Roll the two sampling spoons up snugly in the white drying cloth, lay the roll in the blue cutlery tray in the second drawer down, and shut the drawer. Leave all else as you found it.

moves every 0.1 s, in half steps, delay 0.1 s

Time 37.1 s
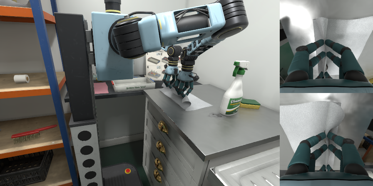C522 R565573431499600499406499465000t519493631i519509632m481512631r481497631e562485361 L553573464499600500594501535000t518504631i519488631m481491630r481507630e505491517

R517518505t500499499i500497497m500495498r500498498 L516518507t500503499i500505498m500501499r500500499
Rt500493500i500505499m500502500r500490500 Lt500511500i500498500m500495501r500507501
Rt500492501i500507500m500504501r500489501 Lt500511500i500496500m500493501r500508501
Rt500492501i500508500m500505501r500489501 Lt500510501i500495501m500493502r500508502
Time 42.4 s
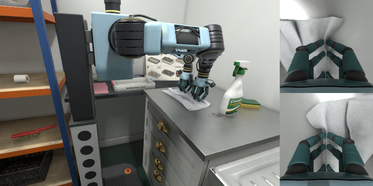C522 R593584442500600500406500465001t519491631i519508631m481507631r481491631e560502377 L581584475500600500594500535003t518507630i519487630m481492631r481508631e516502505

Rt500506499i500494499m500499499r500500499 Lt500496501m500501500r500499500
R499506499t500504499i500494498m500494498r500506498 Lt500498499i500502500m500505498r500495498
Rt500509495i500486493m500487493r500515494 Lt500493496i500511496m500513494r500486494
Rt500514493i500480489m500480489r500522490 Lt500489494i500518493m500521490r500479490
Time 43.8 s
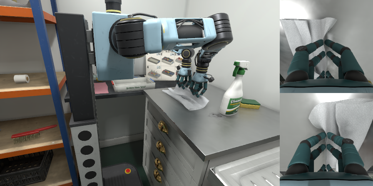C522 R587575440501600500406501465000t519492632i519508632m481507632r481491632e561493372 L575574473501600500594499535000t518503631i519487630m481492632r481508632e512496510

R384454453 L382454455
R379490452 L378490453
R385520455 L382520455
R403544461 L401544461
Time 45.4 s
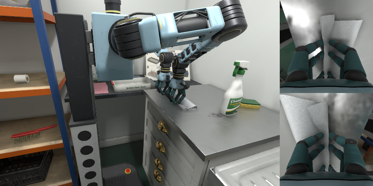C522 R553582427500600500406500465012t519485631i519514631m481514631r481486631e562487362 L541582460500600500594500535012t518515631i519486631m481486631r481514631e504494518

Lt500499500
Rt500502500i500496499m500496499r500505499
Rt500505498i500490497m500491497r500510497
Rt500509497i500486495m500486495r500515495
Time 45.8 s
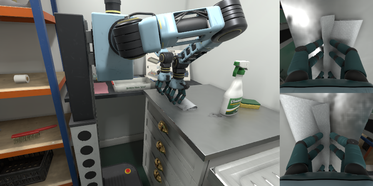C522 R553582427500600500406500465014t519485631i519515631m481515631r481485631e562487362 L541582460500600500594500535014t518515631i519485631m481485631r481515631e504494518

Rt500507498i500489496m500490496r500511496
Rt500496502i500507502m500506502r500493502
Ri500510504m500508503
hold
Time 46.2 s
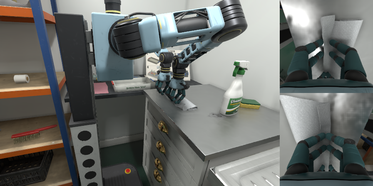C522 R553582427500600500406500465000t519491629i519506628m481508628r481494628e562487362 L541582460500600500594500535013t518515631i519485631m481485631r481515631e504494518

hold
R499462499t500492500i500509501m500509501r500490501 L499464499t500508500i500492500m500492500r500508500
R494426494t500494500i500506500m500506500r500493500e493456479 L503430497t500506500i500493500m500494500r500506500
R476404473t500483500i500517500m500517500r500483500 L524410484503500500500t500517500i500483500m500483500r500517500
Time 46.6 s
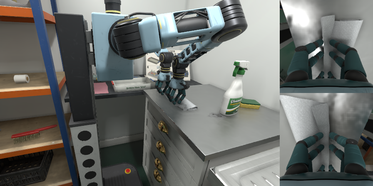C522 R553581427500600500406500465015t519484631i519516631m481516631r481485631e562487362 L541581460500600500594500535016t518516631i519484631m481484631r481516631e504494518

R451410444t500481500i500519500m500519500r500481500 L548414466506500503500t500520500i500479500m500479500r500521500
R428438416t500484500 L577444444507500504500r500518500
R417466396 L597476430510500504500
R417488396 L593510434509498503500
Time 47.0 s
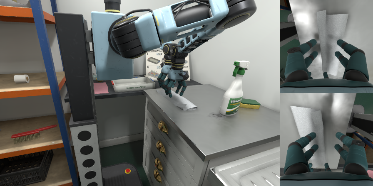C522 R549569423501600501406501465048t519467631i519531632m481531631r481469631e560478354 L545570457500600501594500535050t518534631i519468632m481468631r481532631e507488515

R425498410 L573530445507498501500e560524422
R447500440 L543530467e538518447
R467500468 L520520486501500499500
hold
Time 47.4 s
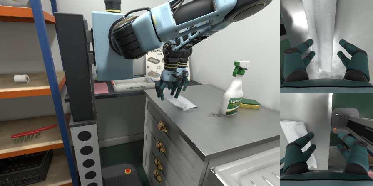C522 R537566408501600501406501465059t519462631i519537631m481537631r481463631e558475343 L559570447497600506593501536063t518540631i519460631m481460631r481540631e517491502

hold
R496500499
hold
L497502500
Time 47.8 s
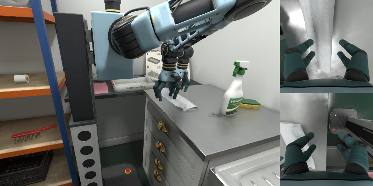C522 R535566405500600500406500465059t519462631i519537631m481537631r481463631e558474343 L561572447497600506593500536063t518540631i519460631m481460631r481540631e518492500

L497518500500498500500
L497536500
L497546500
L497546500
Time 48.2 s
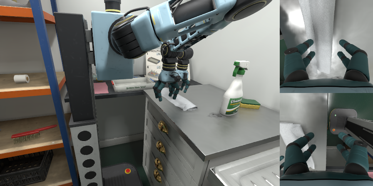C522 R535566405500600500406500465059t519462631i519537631m481537631r481463631e558474343 L561574446497600506593500536063t518540631i519460631m481460631r481540631e518493500

L497542500
L497536500
L496526499
hold
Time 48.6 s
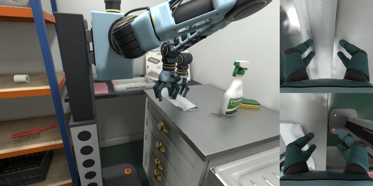C522 R535566405500600500406500465059t519462631i519537631m481537631r481463631e558474343 L561581446497600506593501537063t518540631i519460631m481460631r481540631e519497499

hold
Lt500495500i500505500m500505500r500495500
hold
Lt500495500m500505500r500495500
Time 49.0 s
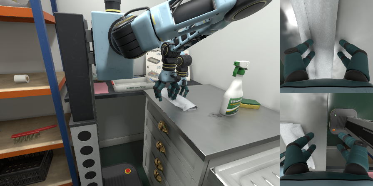C522 R535566405500600500406500465059t519462631i519537631m481537631r481463631e558474343 L560583446497600506593500537062t518539631i519460631m481460631r481539631e519498499

Lt500495500i500505500m500505500r500495500
Lt500495500i500505500m500505500r500495500
Lt500495500i500505500m500505500r500495500
Lt500495500i500505500m500505500r500495500
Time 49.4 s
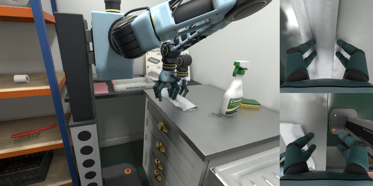C522 R535566405500600500406500465059t519462631i519537631m481537631r481463631e558474343 L560583446497600506593500537051t518533631i519466631m481465631r481534631e519498499

Lt500495500i500505500m500505500r500495500
Lt500495500i500505500m500505500r500495500
Lt500495500i500505500m500505500r500495500
Lt500495500i500506500m500505500r500495500
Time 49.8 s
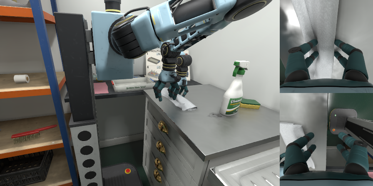C522 R535566405500600500406500465059t519462631i519537631m481537631r481463631e558474343 L560583446497600506593500537039t518527631i519472631m481471631r481528631e519498499

Lt500495500i500506500m500505500r500495500
Lt500495500i500506500m500505500r500495500
Lt500495500i500506500m500505500r500495500
Lt500495500i500506500m500505500r500495500
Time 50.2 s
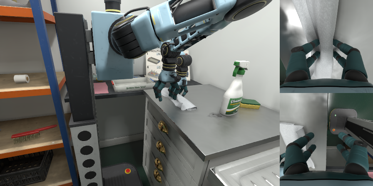C522 R535566405500600500406500465059t519462631i519537631m481537631r481463631e558474343 L560583446497600506593500537027t518521631i519478631m481476631r481523631e519498499

Lt500495500i500506500m500505500r500495500
Lt500495500i500506500m500505500r500495500
Lt500495500i500506500m500505500r500495500
Lt500495500i500506500m500505500r500495500
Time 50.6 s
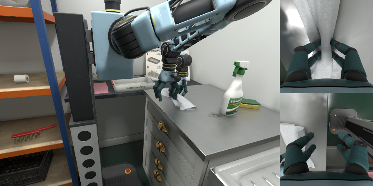C522 R535566405500600500406500465059t519462631i519537631m481537631r481463631e558474343 L560583446497600506593500537016t518516631i519483631m481481631r481518631e519498499

Lt500494500i500507499m500505500r500495500
Lt500494500i500507499m500505500r500494500
Lt500493499i500504499m500505500r500494500
Lt500498499m500506500r500494500
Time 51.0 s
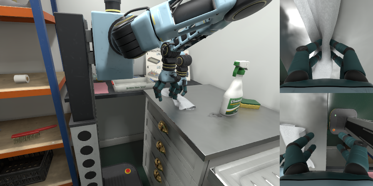C522 R535566405500600500406500465059t519462631i519537631m481537631r481463631e558474343 L560583446497600506593500537010t518512632i519486632m481485631r481513632e519498499

Lm500506499r500493499
Lm500507499r500493499
Lm500507499r500492499
Lt500497499m500503499r500496499
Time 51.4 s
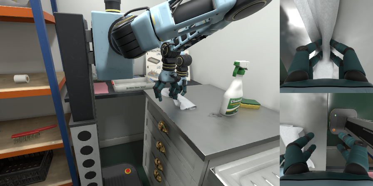C522 R535566405500600500406500465059t519462631i519537631m481537631r481463631e558474343 L560583446497600506593500536011t518512632i519485633m481488632r481510632e519498499

Lt500492497i500511496m500509496r500490495
Lt500488495i500517493m500515493r500484492
Lt500486493i500521490m500519490r500480489
Lt500486494m500519491r500481490
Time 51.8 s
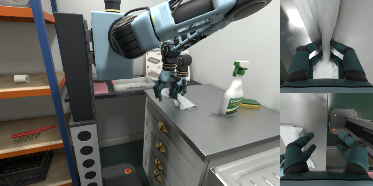C522 R535566405500600500406500465059t519462631i519537631m481537631r481463631e558474343 L560583446497600506593500537010t518512632i519486632m481488632r481509632e519498499

hold
Li500518492
hold
Lt500493497i500513495m500512495r500487494
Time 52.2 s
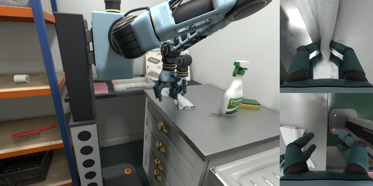C522 R535566405500600500406500465059t519462631i519537631m481537631r481463631e558474343 L560583446497600506593500537003t518508630i519489631m481490631r481507631e519498499

Lt500495498i500509497m500508497r500491496
hold
hold
hold
L499478501
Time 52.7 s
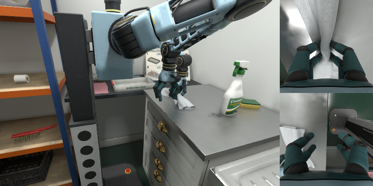C522 R535566405500600500406500465059t519462631i519537631m481537631r481463631e558474343 L560583446497600506593500537004t518508631i519488631m481489631r481507632e519498499

L499456501e496474504
L499436501e493462507
L497422503
L500404508i500511496m500510496r500489495
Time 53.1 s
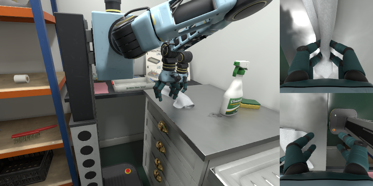C522 R535566405500600500406500465059t519462631i519537631m481537631r481463631e558474343 L561577446498600506593500537004t518508631i519488631m481489631r481507632e519495500

L502386513t500493497i500513495m500512495r500488494
L503370517t500492497i500514494m500514494r500486493
L503360520t500491496i500516493m500515493r500485492e475440514
L503356520t501490495i500517492m500517492r500483491e475438509
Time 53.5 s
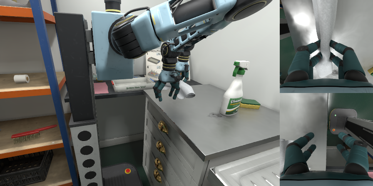C522 R535566405500600500406500465059t519462631i519537631m481537631r481463631e558474343 L561560448498600506593500537003t518509631i519489631m481490631r481507631e516487503

L503354520t501489495i500518492e475438506
L502354518e476444502
L502356518e479448499
L502374516e483456495
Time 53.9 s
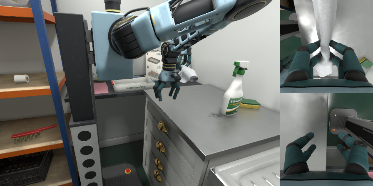C522 R535566405500600500406500465059t519462631i519537631m481537631r481463631e557474342 L562537452498600506593500537003t519508630i519489631m481490631r481507631e512478504

L502398513e487466493
L500434508
L499464504
hold
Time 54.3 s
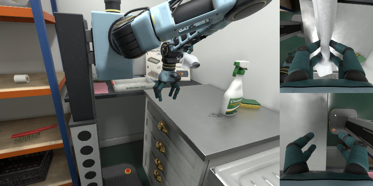C522 R535566405500600500406500465059t519462631i519537631m481537631r481463631e558474343 L563522454498600506593500537003t519508630i519489631m481490631r481507631e509472504

hold
hold
hold
hold
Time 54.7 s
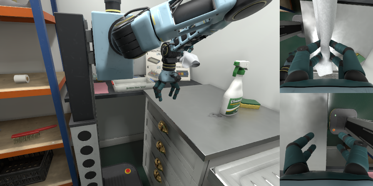C522 R535566405500600500406500465059t519462631i519537631m481537631r481463631e558474342 L563521454497600506593500537003t519508630i519489631m481490631r481507631e509471503

hold
hold
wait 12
B498500500
B497499500
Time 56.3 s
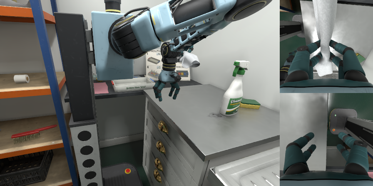C522 R535566405500600500406500465059t519462631i519537631m481537631r481463631e558474342 L563521454497600506593500537003t519508630i519489631m481490631r481507631e509471503

B495498500
B494498500
B492498500
B491498500
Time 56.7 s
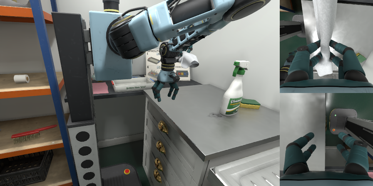C522 R533566404500600500406500465059t519462631i519537631m481537631r481463631e556474341 L561521452497600506593500537003t519508630i519489631m481490631r481507631e507471502

B491498500
B490498500
B490497500
B490497500
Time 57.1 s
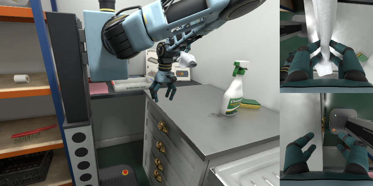C522 R529566402500600500406500465059t519462631i519537631m481537631r481463631e553474339 L557521450497600506593500537003t519508630i519489631m481490631r481507631e504471500

B490497500
B490498500
B491498500
B492498500
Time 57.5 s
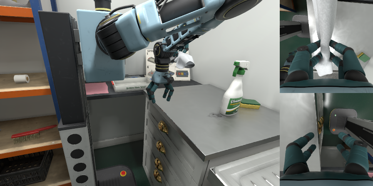C522 R526566400500600500406500465059t519462631i519537631m481537631r481463631e549474337 L554521448497600506593500537003t519508630i519489631m481490631r481507631e500471498

B492498500
B494498500
B495498500
hold
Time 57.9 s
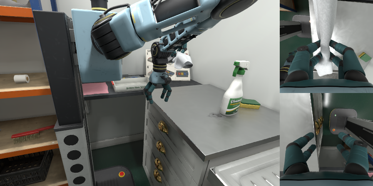C522 R523566398500600500406500465059t519462631i519537631m481537631r481463631e546474335 L551521446497600506593500537003t519508630i519489631m481490631r481507631e498471496

B498500500
hold
B498500500
B497499500
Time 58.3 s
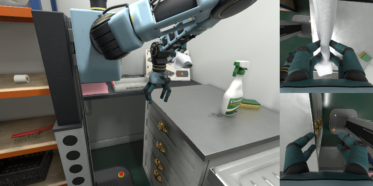C522 R523566397500600500406500465059t519462631i519537631m481537631r481463631e545474335 L551521446497600506593500537003t519508630i519489631m481490631r481507631e497471496

B495498500
B494498500
B492498500
B491498499
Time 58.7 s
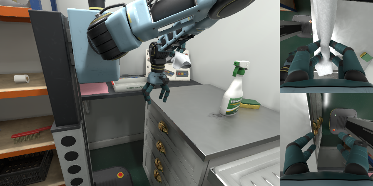C522 R521566396500600500406500465059t519462631i519537631m481537631r481463631e544474334 L549521444497600506593500537003t519508630i519489631m481490631r481507631e495471495

B491498500
B491498500
B490497500
B489497500
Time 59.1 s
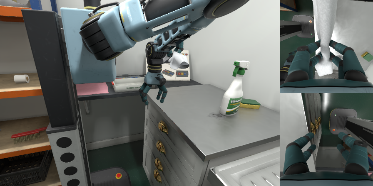C522 R517566394500600500406500465059t519462631i519537631m481537631r481463631e541474332 L545521443497600506593500537003t519508630i519489631m481490631r481507631e492471493

B490497500
B490497500
B491498500
B492498500
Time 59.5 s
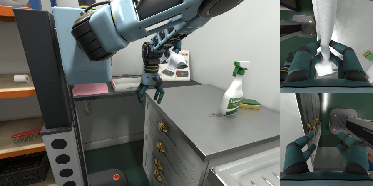C522 R513566391500600500406500465059t519462631i519537631m481537631r481463631e537474329 L542521440497600506593500537003t519508630i519489631m481490631r481507631e488471490

B494498500
B495498500
B496499500
hold
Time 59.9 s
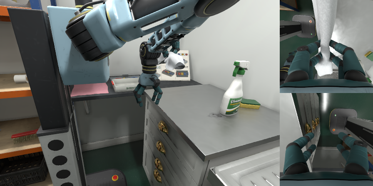C522 R511566390500600500406500465059t519462631i519537631m481537631r481463631e534474327 L540521438497600506593500537003t519508630i519489631m481490631r481507631e486471488

hold
B499500500
B497500500
B495499500
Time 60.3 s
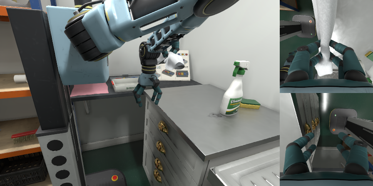C522 R511566390500600500406500465059t519462631i519537631m481537631r481463631e534474327 L539521438497600506593500537003t519508630i519489631m481490631r481507631e485471488

B494498500
B493498500
B492498500
B491498500
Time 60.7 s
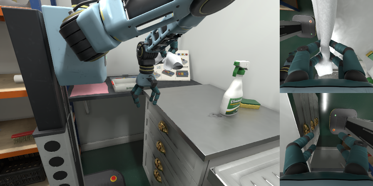C522 R508566388500600500406500465059t519462631i519537631m481537631r481463631e532474326 L536521437497600506593500537003t519508630i519489631m481490631r481507631e483471487

B490497500
B490497499
B490497500
B490497500
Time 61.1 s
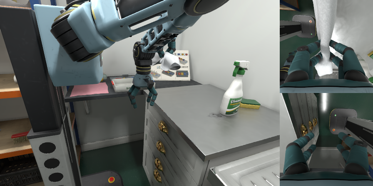C522 R505566386500600500406500465059t519462631i519537631m481537631r481463631e528474323 L533521434497600506593500536003t519508630i519489631m481490631r481507631e480471484

B490497500
B491498500
B492498500
B493499500
